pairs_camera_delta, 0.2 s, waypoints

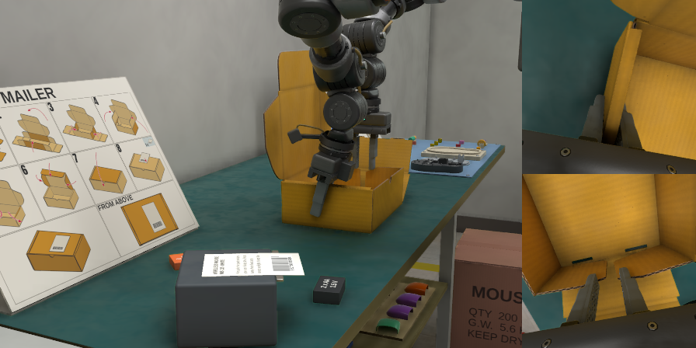R 239 -24 1539, 1 98 21, -90 -8 42, 28. L 116 69 1334, -22 92 32, 42 -20 88, 13. Base. Camera 379, -1 -98 -20

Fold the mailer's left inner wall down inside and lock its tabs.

R: position x=+1 y=+7 z=+1 rotation rx=-0.3 ry=+0.0 rz=-0.3 grip=+2 | L: position x=-1 y=+2 z=+1 rotation rx=+2.0 ry=+0.2 rz=-1.0 grip=-13 | base forward=+0 left=+0 turn_left=+0.0
